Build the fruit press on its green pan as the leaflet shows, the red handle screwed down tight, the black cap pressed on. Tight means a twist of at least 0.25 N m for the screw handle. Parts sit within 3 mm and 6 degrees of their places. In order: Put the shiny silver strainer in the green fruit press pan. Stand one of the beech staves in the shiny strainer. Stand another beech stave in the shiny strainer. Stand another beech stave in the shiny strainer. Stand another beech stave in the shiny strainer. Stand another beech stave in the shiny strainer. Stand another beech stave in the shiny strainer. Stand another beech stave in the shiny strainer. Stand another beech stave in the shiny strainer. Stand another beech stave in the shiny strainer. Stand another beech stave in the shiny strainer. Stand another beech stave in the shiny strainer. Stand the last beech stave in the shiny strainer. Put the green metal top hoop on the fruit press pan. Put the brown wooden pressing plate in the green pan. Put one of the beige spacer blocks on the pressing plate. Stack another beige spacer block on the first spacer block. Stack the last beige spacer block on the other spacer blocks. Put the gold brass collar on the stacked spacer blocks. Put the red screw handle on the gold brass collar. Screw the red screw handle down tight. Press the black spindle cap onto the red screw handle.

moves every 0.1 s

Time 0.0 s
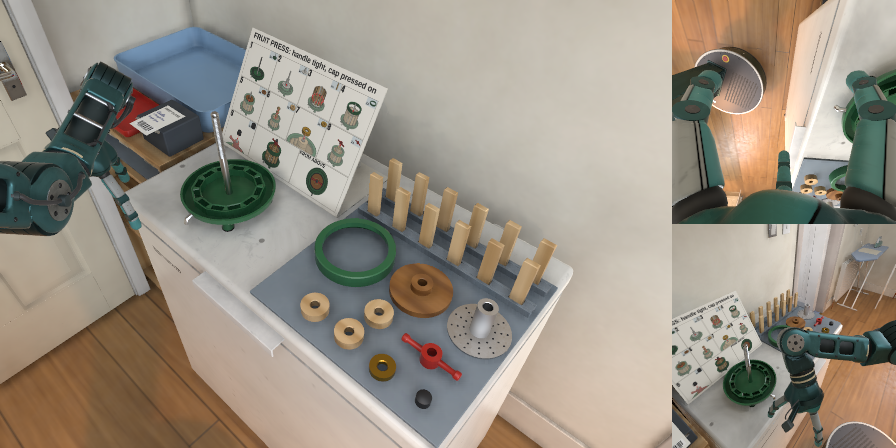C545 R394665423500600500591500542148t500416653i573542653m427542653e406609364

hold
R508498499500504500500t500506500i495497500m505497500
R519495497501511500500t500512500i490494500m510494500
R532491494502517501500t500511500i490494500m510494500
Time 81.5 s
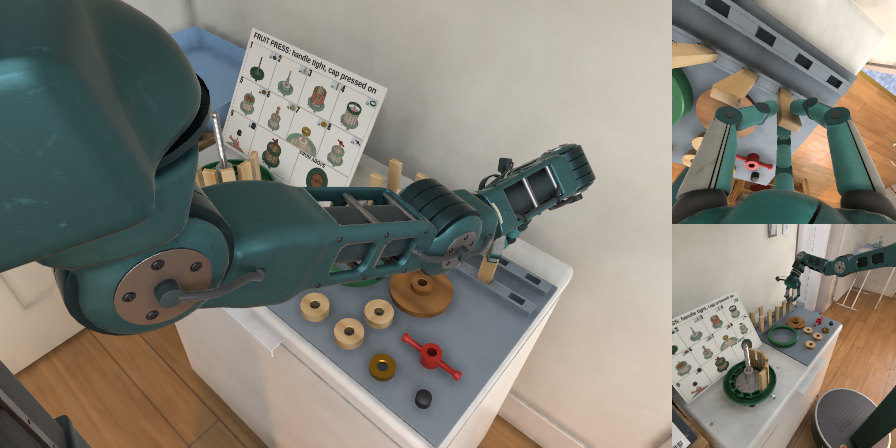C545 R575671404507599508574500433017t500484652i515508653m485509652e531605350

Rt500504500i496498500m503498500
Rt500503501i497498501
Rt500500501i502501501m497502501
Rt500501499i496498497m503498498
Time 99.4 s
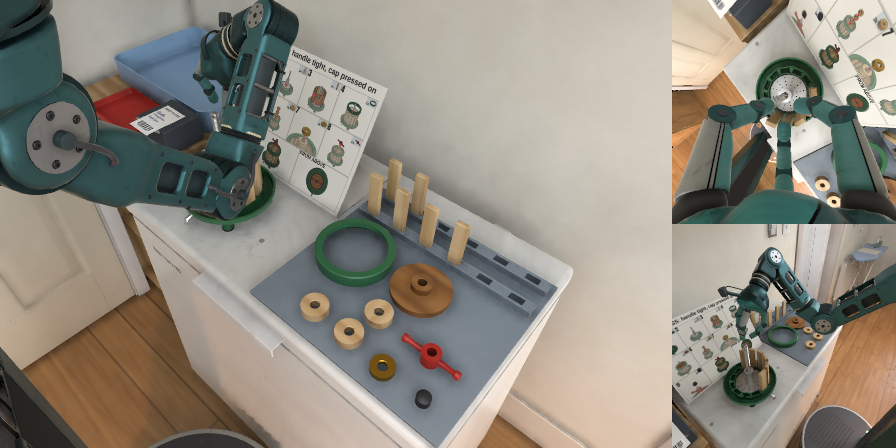C545 R452634461479593530591530471028t500478652i519511653m481511653e459627392

R562518496496511497500
R562518494496510496500
R562517492495510496500
R561516490495509496500
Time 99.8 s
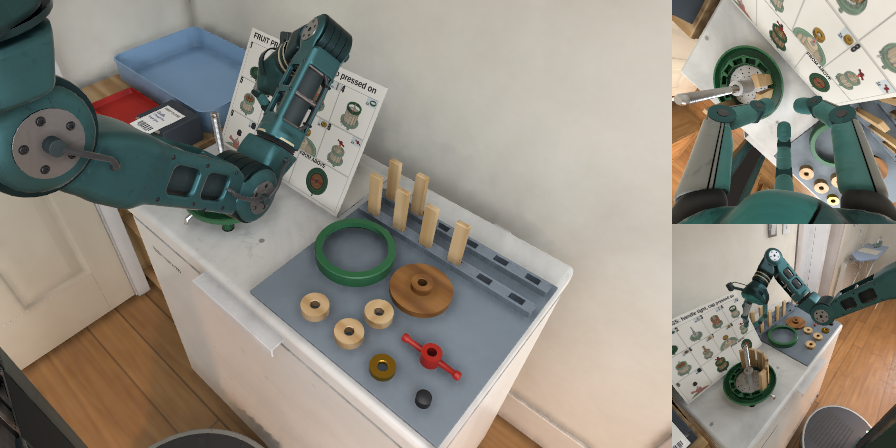C545 R479641459487595527586524455028t500478652i519511653m481511653e469624389

R561515487495509496500
R560514484494508495500
R560514481494508495500
R559513479494508495500
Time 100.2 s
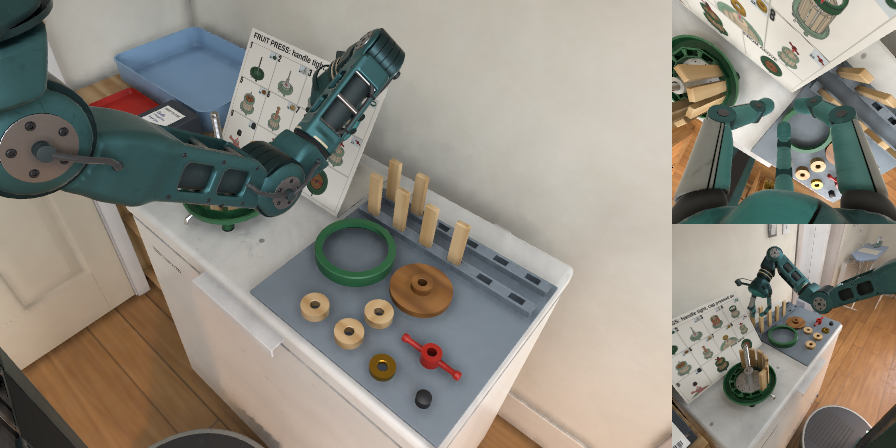C545 R505648453496598520581515444028t500478652i519511653m481511653e479618387

R559514477493507495500
R556515477493507495500
R548517479495506495500
R538519481496505495500
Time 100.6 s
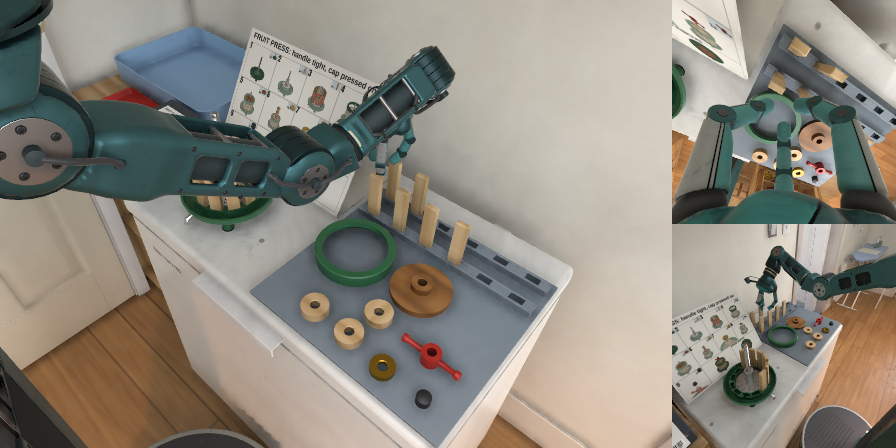C545 R529655443503599511576505435028t500478652i519511653m481511653e490610385

R524519487497503497500
R512517493498502498500
R505511497
R502506498
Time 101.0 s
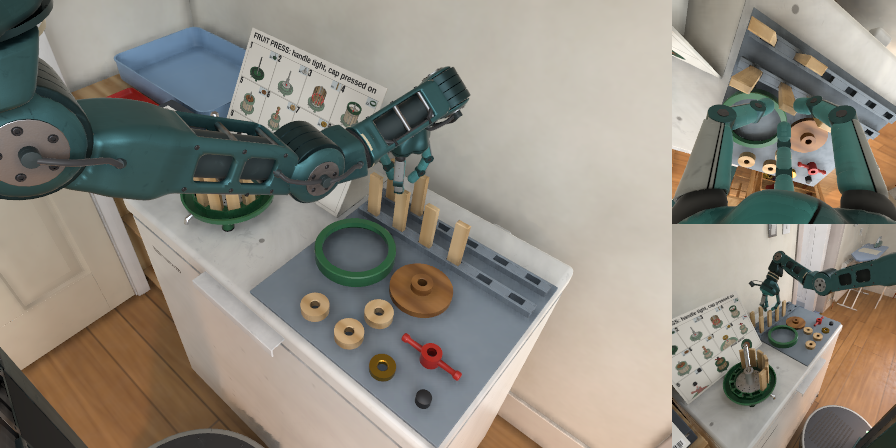C545 R536662439507599508574500432028t500478652i519511653m481511653e492608383

hold
R500501500
hold
hold
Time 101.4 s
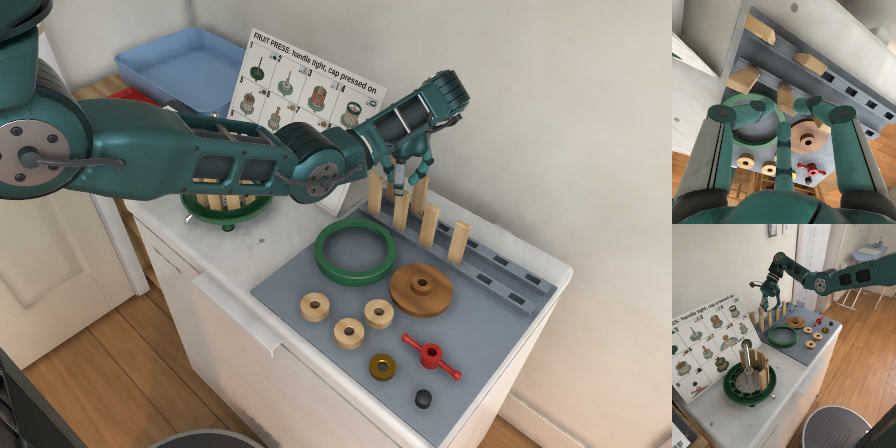C545 R536662439507599508574500432028t500478652i519511653m481511653e492608383

hold
hold
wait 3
R500509500
R500518500500499500500
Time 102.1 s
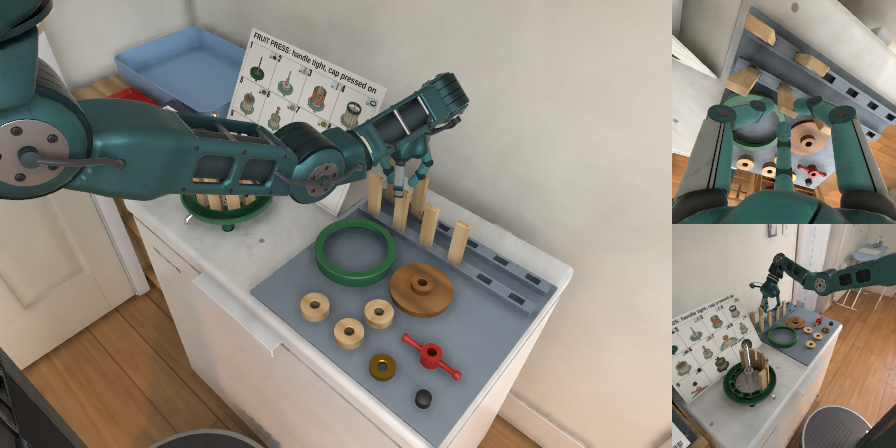C545 R536665439507599508574500432028t500478652i519511653m481511653e492608383

R500521500
R500519501500498500500
R500512500
hold
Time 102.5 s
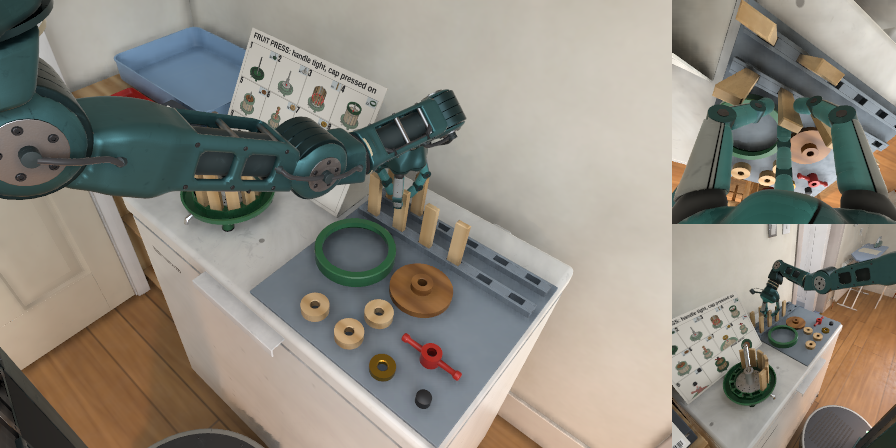C545 R536671439506599508575500434028t500478652i519511653m481511653e493607384

hold
Rt500503500i497498500m503498500
Rt500508500i492495500m508496500
Rt500505500i497498499m503498499
Rt500505498i494496497m506496497
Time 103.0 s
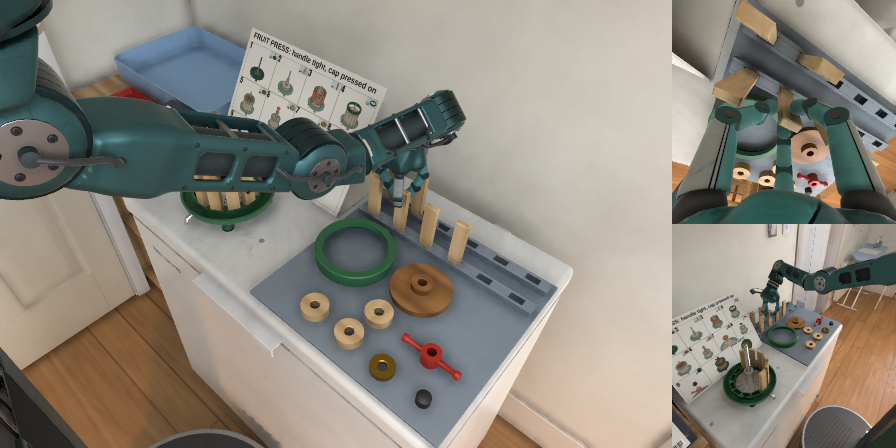C545 R536671439506599508575500434016t500484652i514508653m486508653e493607384

Rt500502500i497498500m502499500
Rt500504501i499500501m501500501
Rt500503501i502501501m498501501
Rt500500499i498499499m502499499
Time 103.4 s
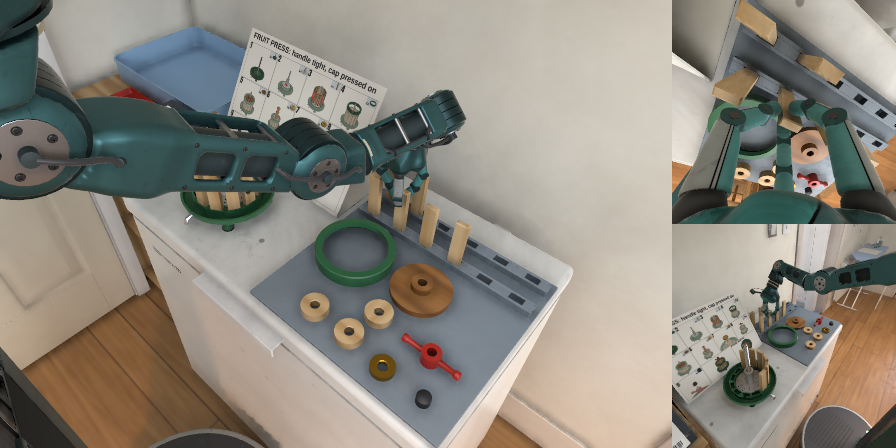C545 R536671439506599508575500434013t500487653i514508653m486508653e493607384

Rt500502498i493496497m506496497
Rt500507496i487493494m512493494
Rt500508497i487493494m513493494
hold
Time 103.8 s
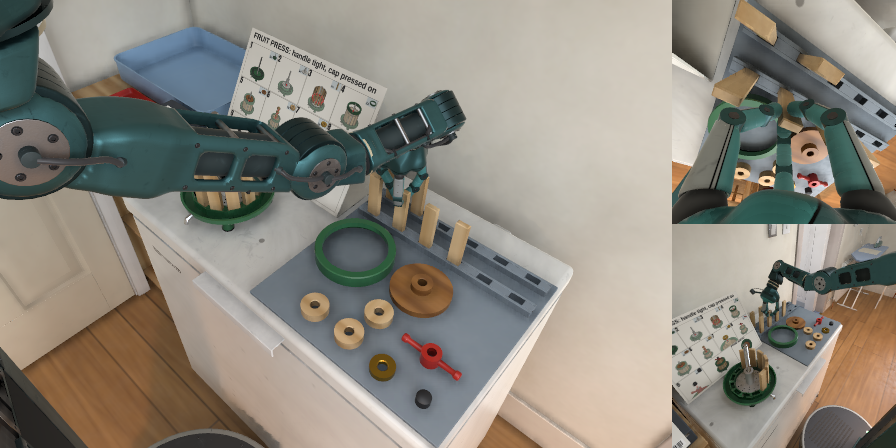C545 R536671439506599508575500434009t500489651i512507653m488507652e493607384

hold
Ri488493493
hold
R500498500
R500489500
R500480501
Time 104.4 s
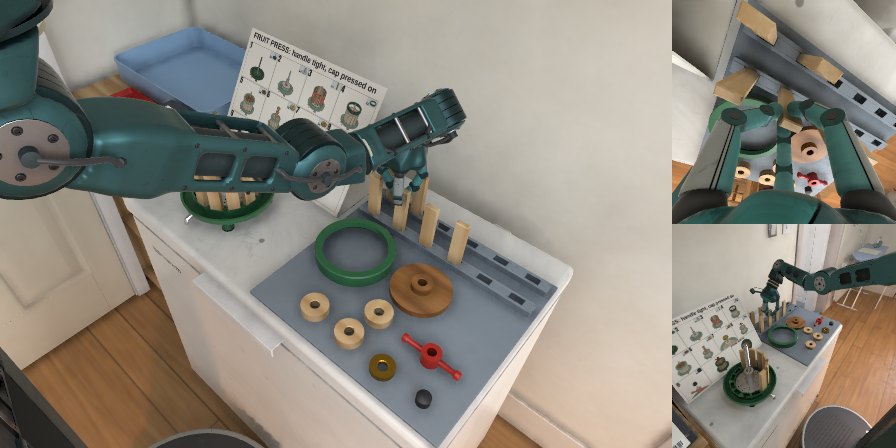C545 R536670439506600508575500434009t500489651i512507652m488507652e493607384

R501475503
R501474505500501499500
R499468511500502498500
R497462517501503498500
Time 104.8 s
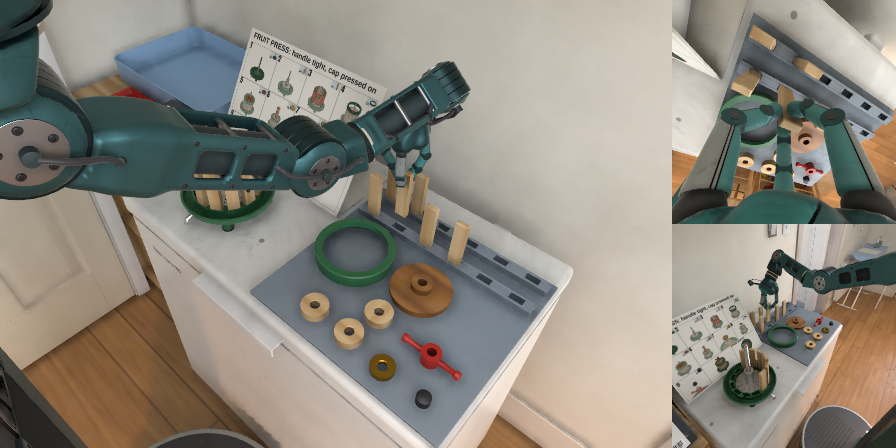C545 R536658442508599508574499433009t500489651i511507652m488507652e493606385

R492457523501503497500
R485457525500504497500
R476463523500504498500
R469470521500504500500
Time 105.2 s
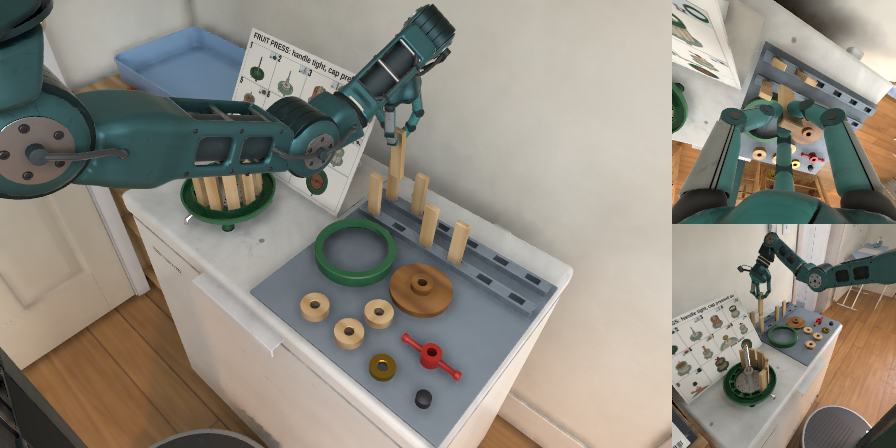C545 R530640452512599508570497429009t500489651i511507652m488507653e490603391

R457477521500505501500
R448479522500505501500
R442484522499505501500
R440487522500505501500
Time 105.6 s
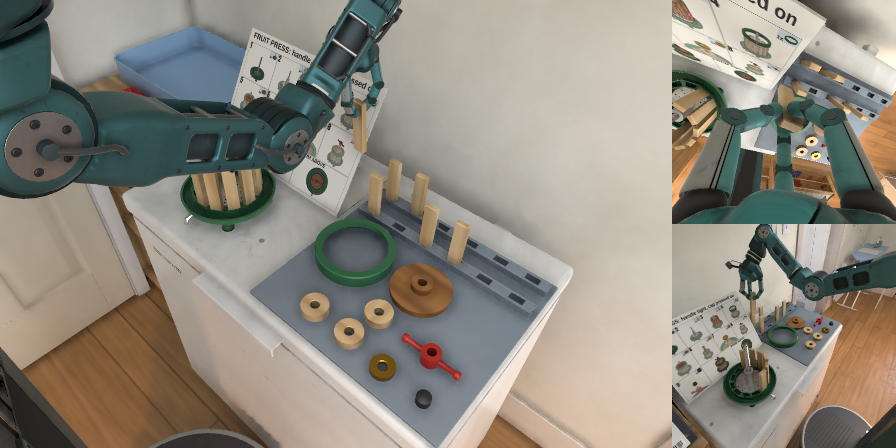C545 R509632460512599507565498424009t500489651i511507652m488507653e479607398

R439492521500505502500
R439494520501505502500
R438496520501506502500
R437498519501506501500
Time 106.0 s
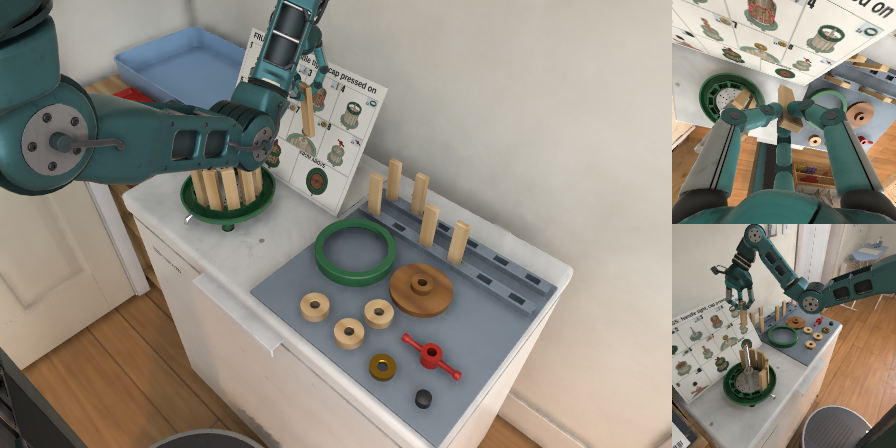C545 R483629469510599507559500419009t500489651i511507652m488507653e465611403

R437502516501505501500
R437504514501505502500
R437508510501506502500i488494493m513494493
R437512506501506501500i488494493m513494493
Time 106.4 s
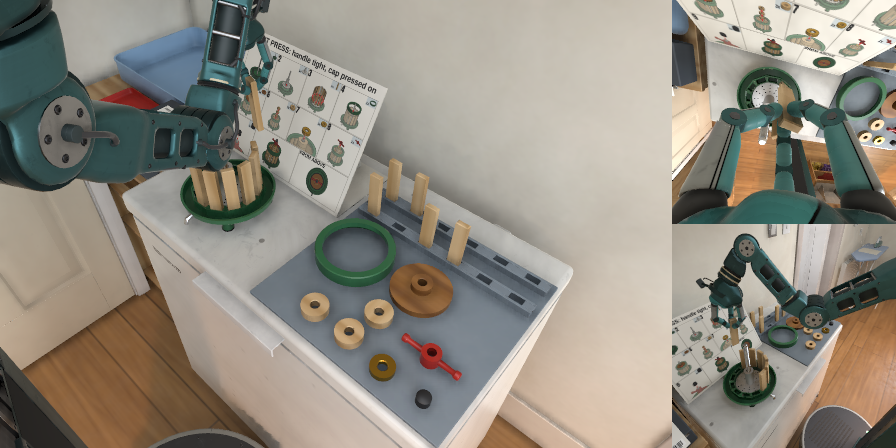C545 R456630475509599507552502414009t500489651i511507652m488507652e449616406

R440517499501506501500i488494493m513494493
R443521493500506501500i488494493m513494493
R448527484499507501500i488494494m513494493
R455529478498507500500i488495494m513494493
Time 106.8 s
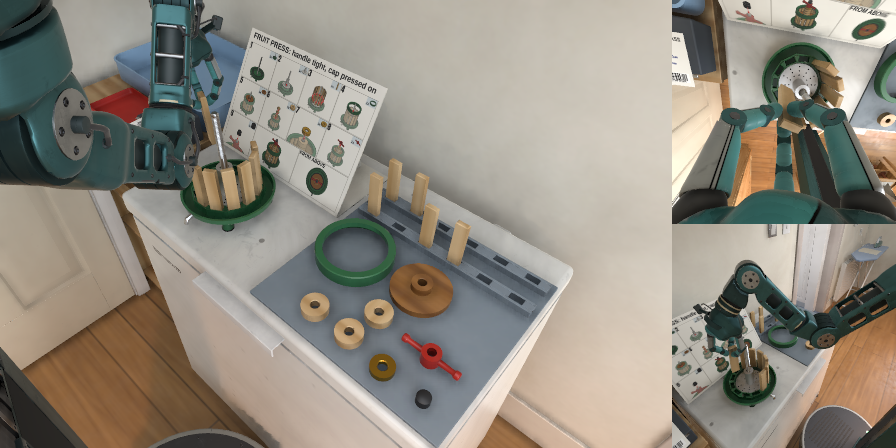C545 R432639472508599506543502410009t500489651i511507652m488507652e434624400

R467531474498506500500i488495494m513494493
R479530474498505501500i487495493m513494493
R492527477498504501500i487495493m513494493
R500523483498503501500i487495493m513494493
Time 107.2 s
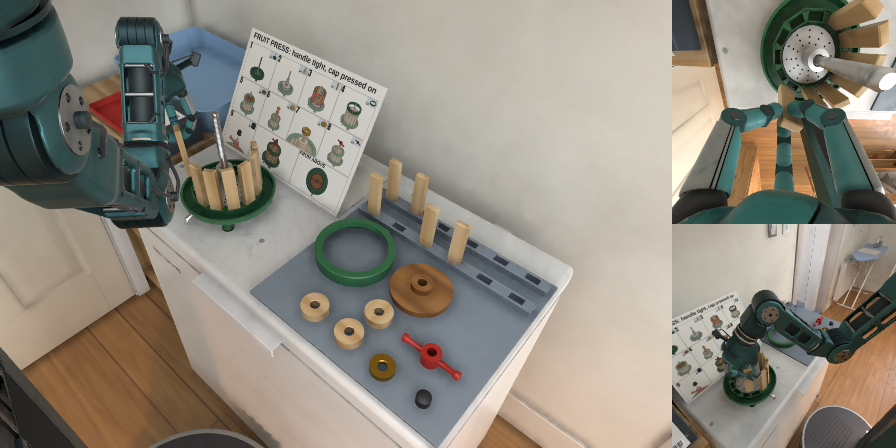C545 R422652461508600503536500407009t500489651i511507652m488507652e429633389

R506517491498503501500i487495493m513494493
R508512496i487495493m513494493
R506506499i487495493m513494493
R504503499i487495494m513494493
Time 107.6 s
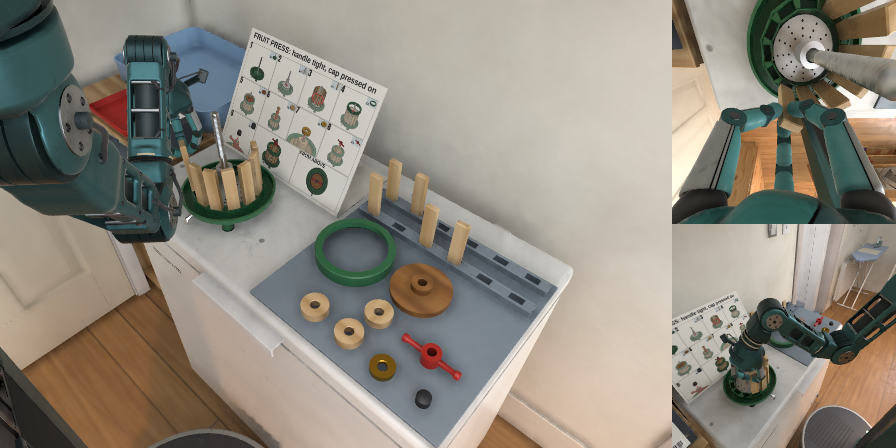C545 R424657458507600501534498406009t500489651i511507652m488507652e430636386

Ri487495494m513494493
Rt500505497i487495494m513494493
Ri487495493m513494493
Ri487495493m513494493
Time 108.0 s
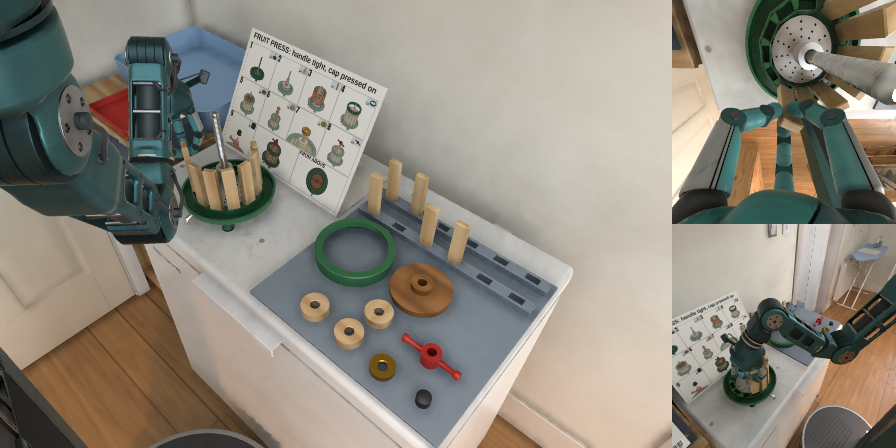C545 R425658458508600501534498406009t500489651i511507653m488507652e430636386

R500501500i487495493m513494493
R501506500500501500500i487495494m513494493
R501511500500502500500i487495494m513494493
R501513500i487495494m513494493
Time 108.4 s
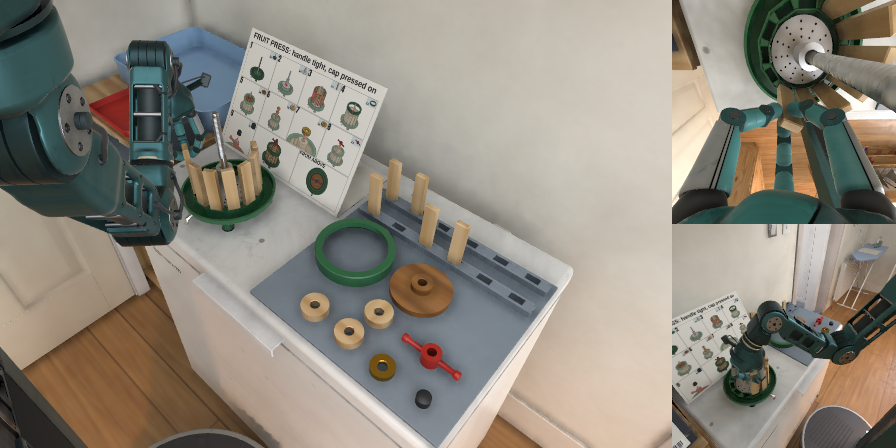C545 R425660458508600501532498405009t500489651i511507653m488507652e430636385

R500512501i487495493m513494493
R500512501i487495493m513494493
R500511501i487495493m513494493
R500507500i487495493m513494493
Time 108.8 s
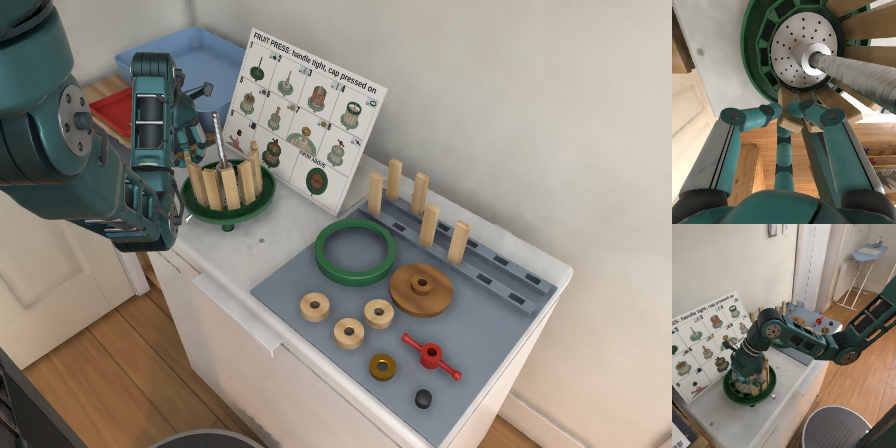C545 R425665459508600501532498405009t500489651i511507653m488507652e431638383

R500504500i487495493m513494493
Ri487495493m513494493
Rt500505498i487495493m513494493
Ri487495493m513495493
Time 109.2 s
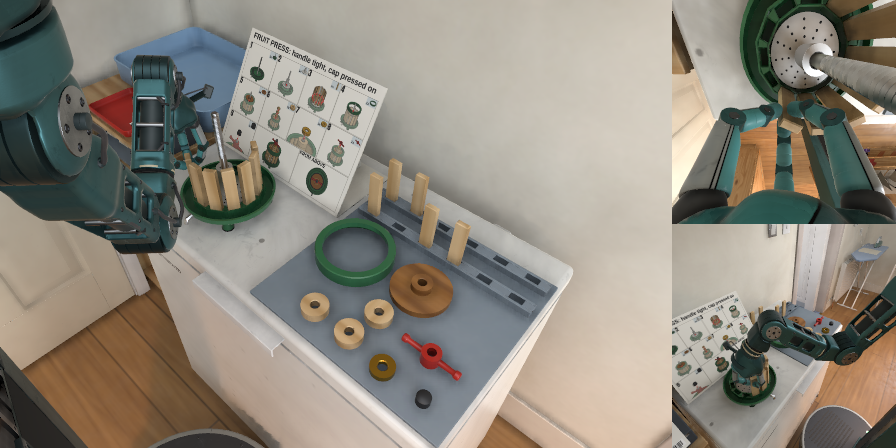C545 R425666459508600501532498405009t500489651i511507652m488507652e431638382

Ri487495493m513495493
Rt500504498i490497495m510496495
Rt500501500i497499499m503499499
R501500500t500499500i501500500m499500500
Rt500498500m499501500
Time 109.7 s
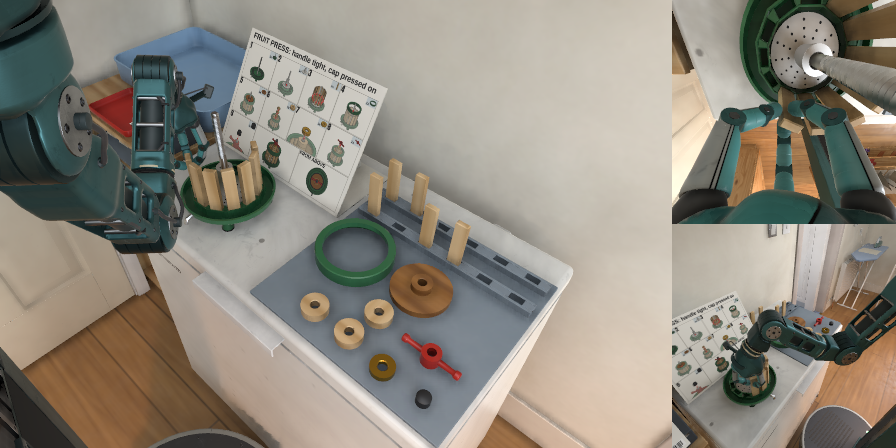C545 R425666459508600501532498405012t500488652i513507653m487508653e431638382

R500498500t500498500i501501500m499501500
R500489500t500497500i502501500m498501500
R499481500
R498479500500500499500t500493500i506503499m495503499
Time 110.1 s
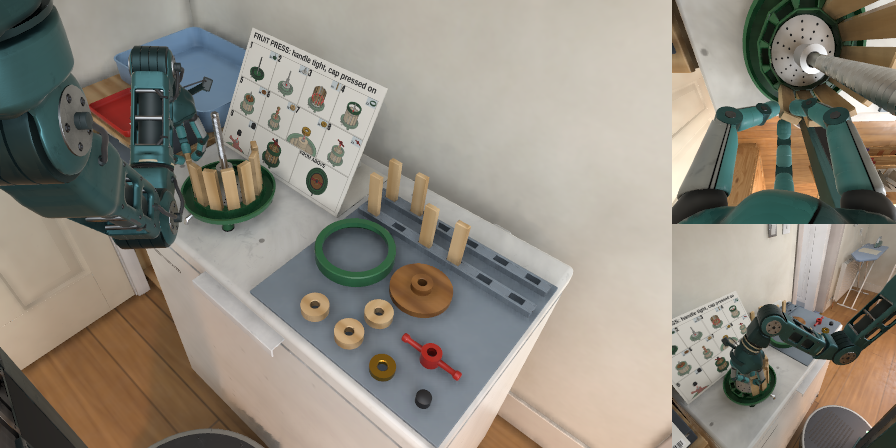C545 R425661458508600501532498405016t500485652i515508653m485509653e430637384

R495481501500499498500i505503500m496502500
R493480505499496497500t500495501
R494477509498494496500t500497501
R499475515498491494500
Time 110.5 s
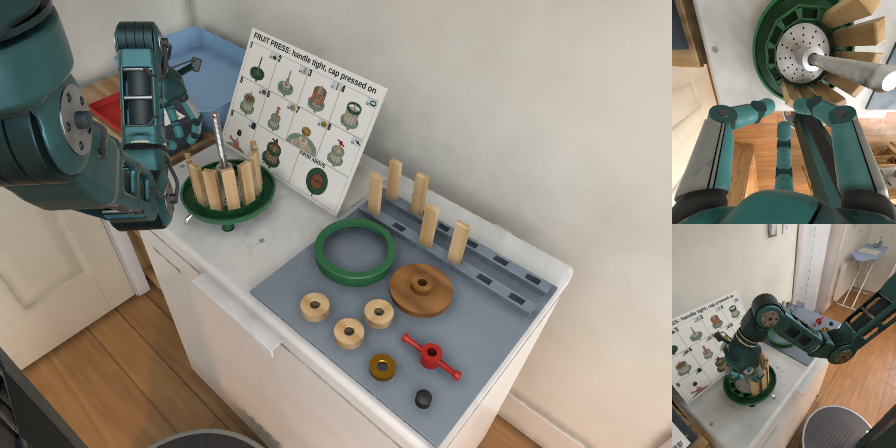C545 R423652461513599500538495408027t500478652i519511653m481511652e428633390

R506476521498488492500
R518476526497485489500
R529476528496482488500
R538479527496480487500
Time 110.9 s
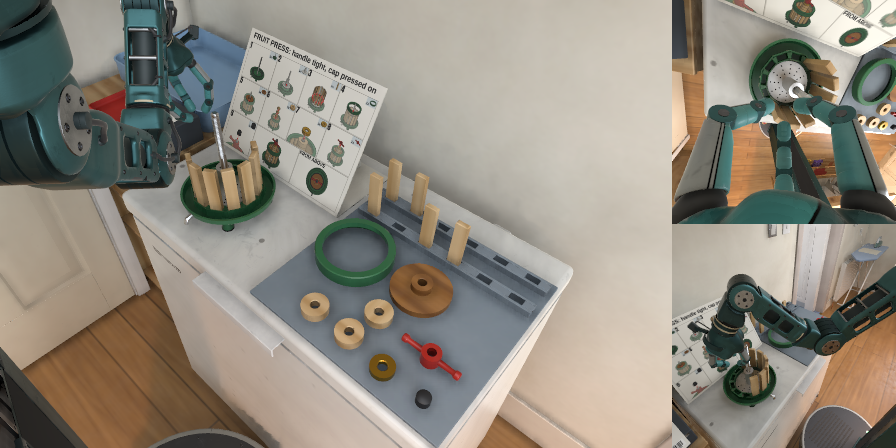C545 R432642472529596500557483419027t500478653i519511653m481511653e429622402

R544484524496480487500
R545490517496481488500
R546496509496482489500
R550503500496480488500
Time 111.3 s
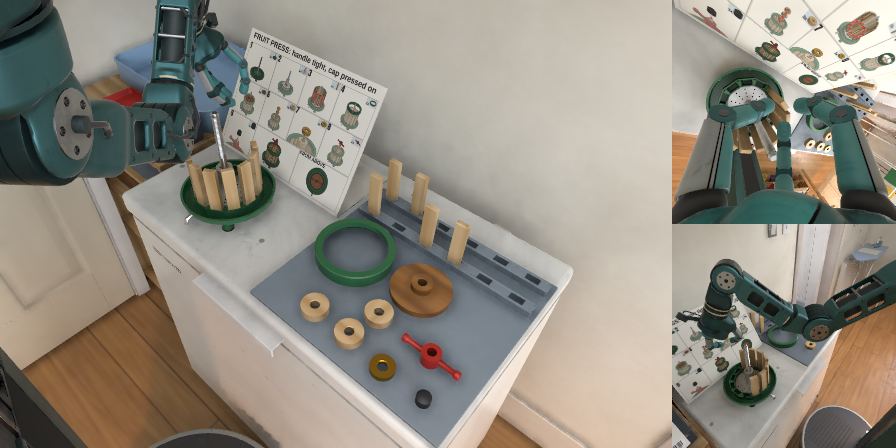C545 R452638479544589505572467439027t500478653i519511653m481511653e435614408

R554509494496478486500
R557514488495476485500
R558517485495476485500
R557518482495476485500
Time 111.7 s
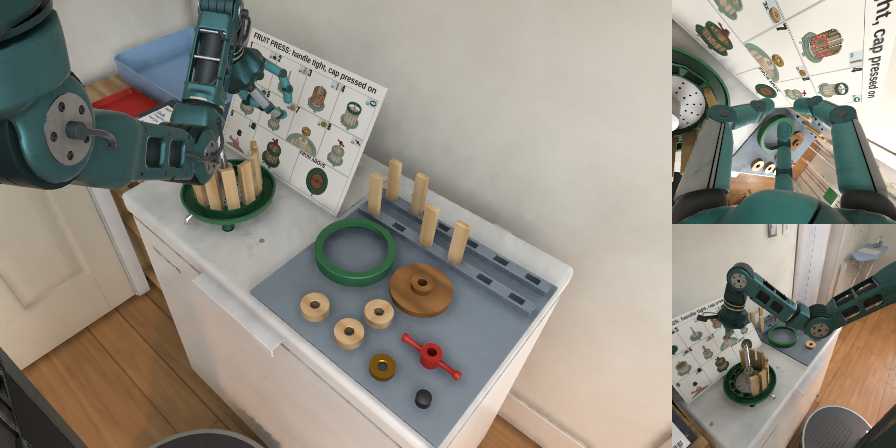C545 R476644474559579518579448469027t500478653i519511653m481511653e445620403

R556519480495476485500
R556518478495476485500
R556517476494476485500
R555515475493475486500
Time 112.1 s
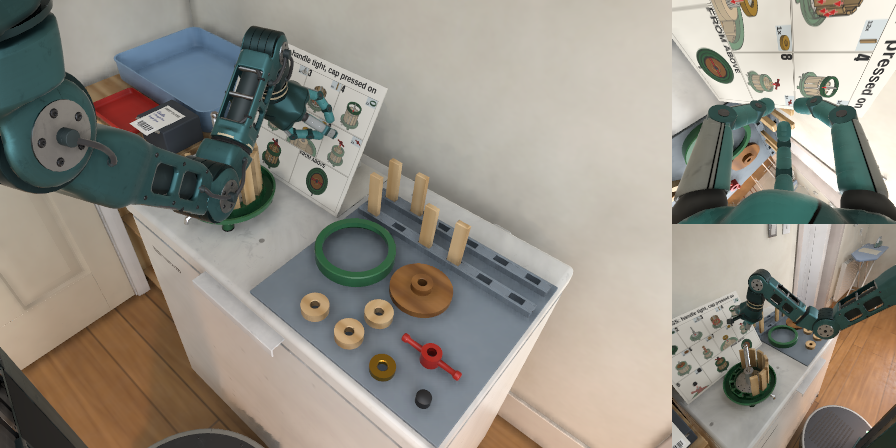C545 R500651465565568534572430501027t500478653i519511653m481511653e453628392

R555513473492474487500
R555511472490473487500
R555509472489471487500
R551508474486469489500
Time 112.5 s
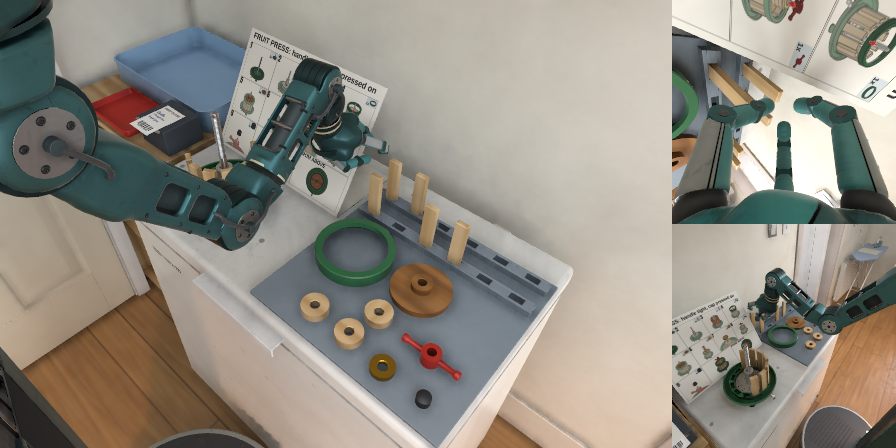C545 R524656454559562551550422537027t500478653i519511653m481511653e462632382

R547507477483468492500
R541506478481468494500
R536504477481469495500
R531501475480470496500
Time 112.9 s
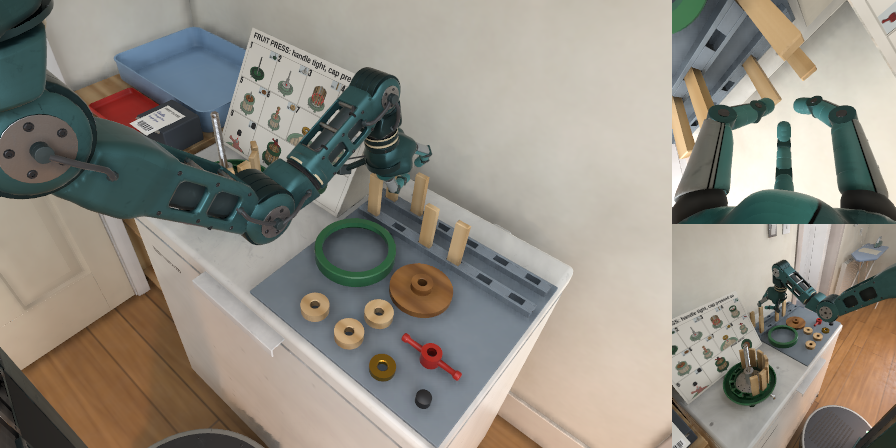C545 R541658445540572556517434573027t500478653i519511653m481511653e475627381

R528498474479471497500
R526497473479472498500
R525496473479472498500
R523495473479472498500
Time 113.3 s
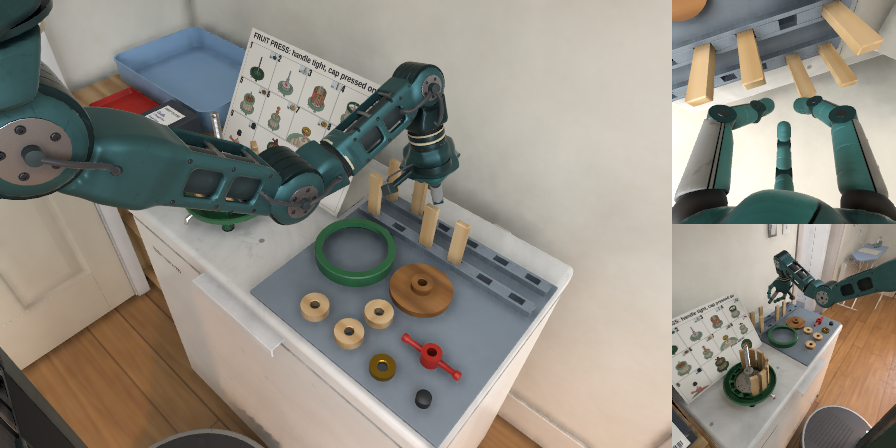C545 R551657433521587545480459589027t500478653i519511653m481511653e485617382

R522495473479472498500
R522496472479473498500
R521498472479473498500
R519503474480474499500
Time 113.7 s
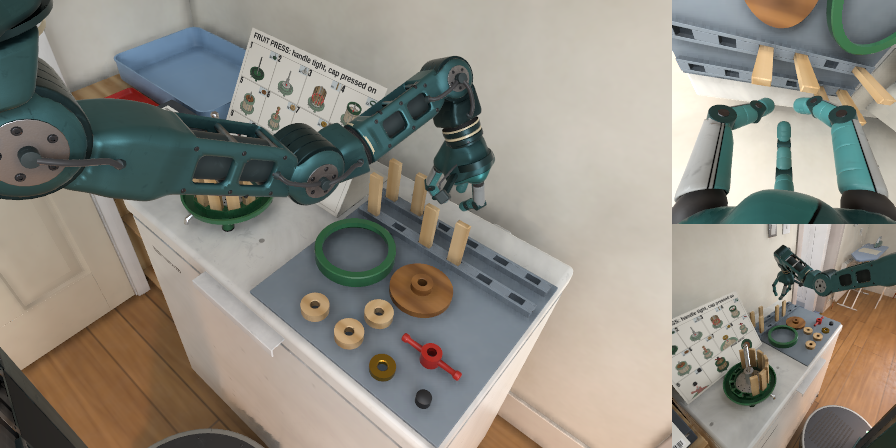C545 R560657420509597522444486582027t500478653i519511653m481511653e492609383

R516508476482476499500
R511511483488482499500
R505513490493490499500
R502510496497496499500
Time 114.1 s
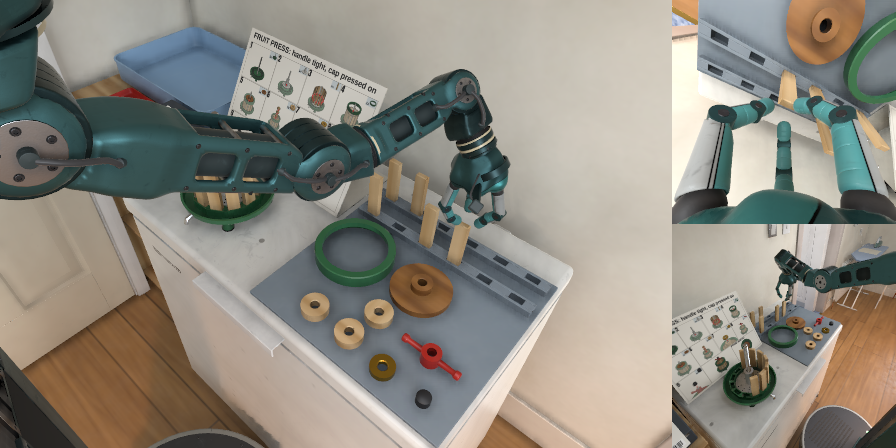C545 R564661413506599508427499568027t500478653i519511653m481511653e494606383

R500506498499498499500
hold
hold
hold
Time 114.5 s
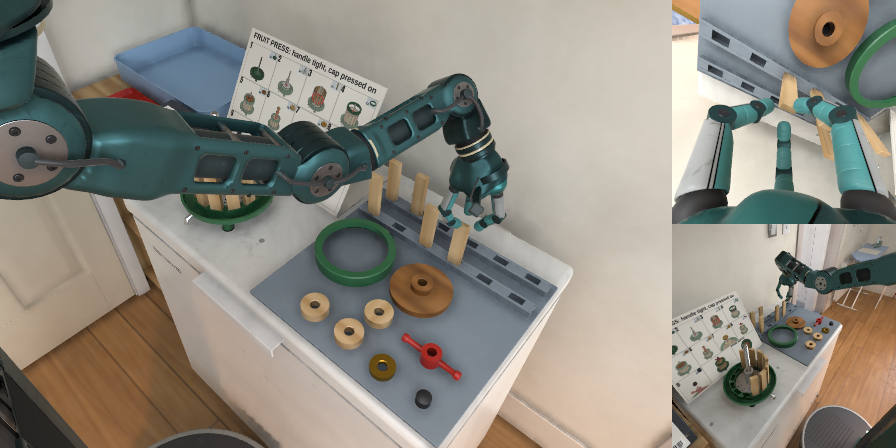C545 R565662413507599508426500568027t500478653i519511653m481511653e494607382

R500510500
R501519500
R501522501
R501519501
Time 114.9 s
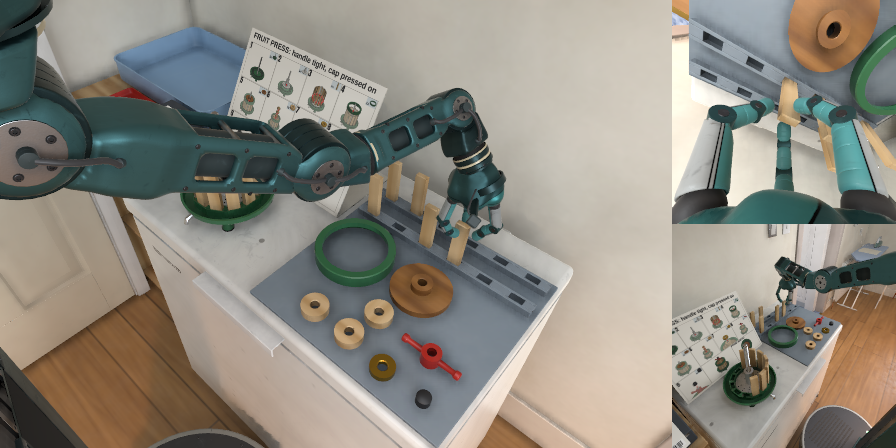C545 R565670413507599508426500568027t500478653i519511653m481511653e494606382

R500512500
hold
hold
R500499500t500503500i497498500m503499500
Rt500509500i492496500m507496500
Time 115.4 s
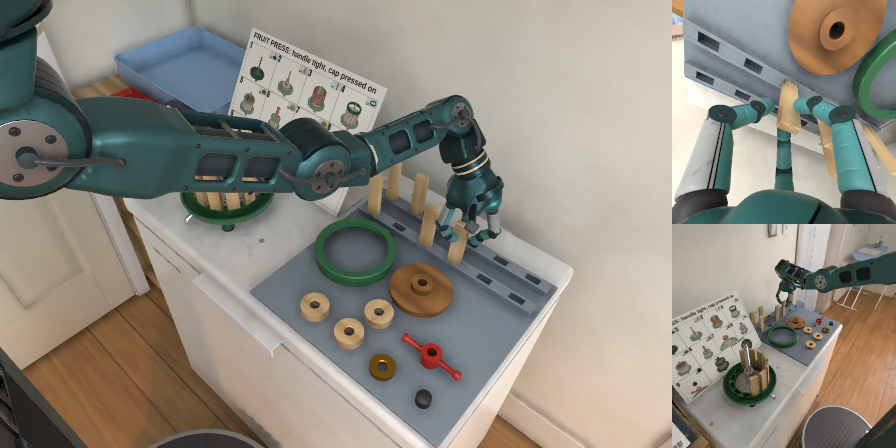C545 R565671413507599508426500568026t500478653i519511653m482511653e494606383

Rt500503499i498499499m502499499
Rt500505498i493496497m507496497
Rt500504500i496498500m504498500
Rt500503501i497498501m503499501
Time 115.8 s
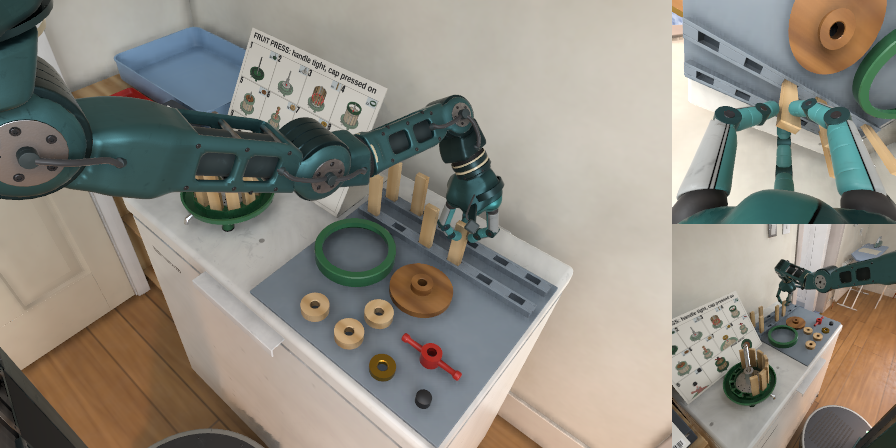C545 R565671413507599508426500568013t500486651i513508652m487507652e494606383

Rt500503501i502501501m497501501
Rt500501499i497498498m503498498
Rt500503498i493496496m507496496
Rt500506496i489493494m512493494
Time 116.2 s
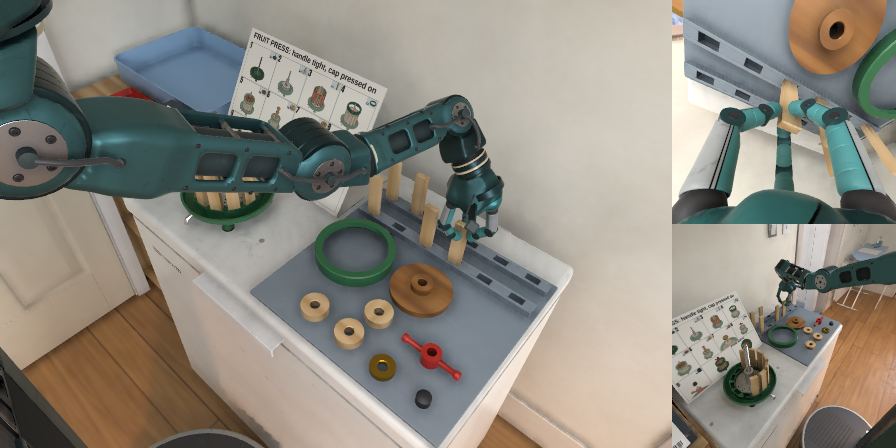C545 R565671413507599508426500568011t500488652i513507652m487507652e494606383

hold
Rt500506497
hold
hold
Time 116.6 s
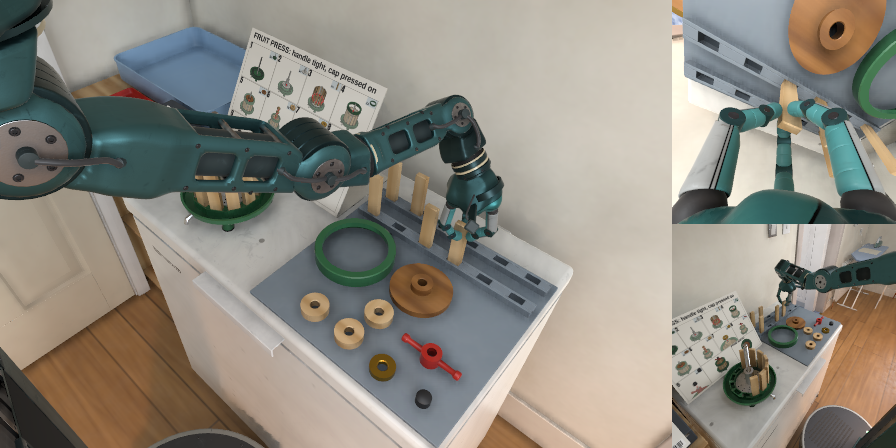C545 R565671413507599508426500568009t500489651i512507652m488507652e494606383

R500490500
R500480501t500505498
R500476503
R500478506500498500500
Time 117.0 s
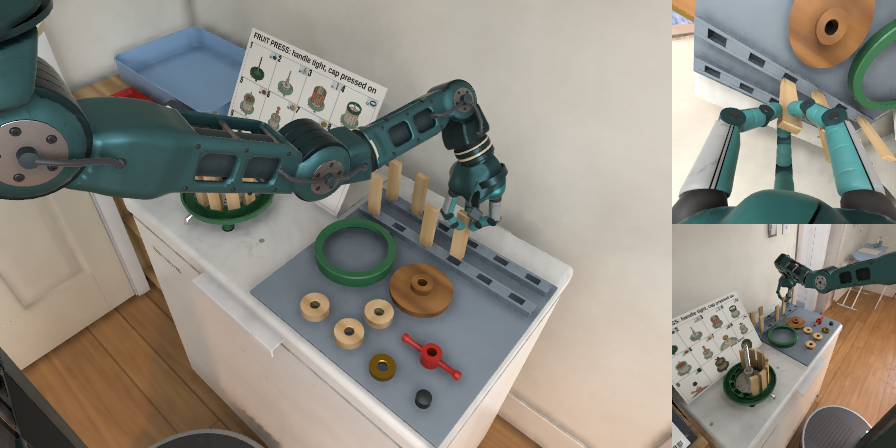C545 R565664414507599508426500567009t500489651i512507652m488507652e494606383

R498475514500495499500
R494471524501491498500
R488469533501487497500
R480471536501485498500
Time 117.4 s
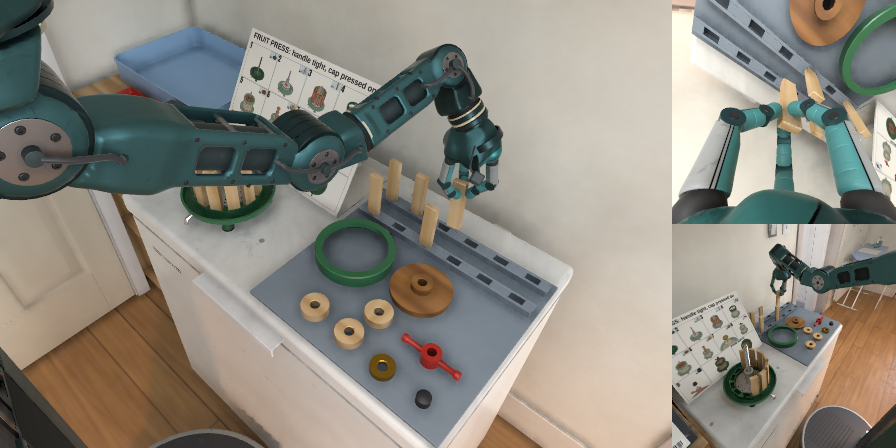C545 R561652425509599510417502556009t500489651i512507652m488507652e492605386

R470473537501483498500
R461474536501481499500
R454476534500480500500i490493494
R450478532500480500500
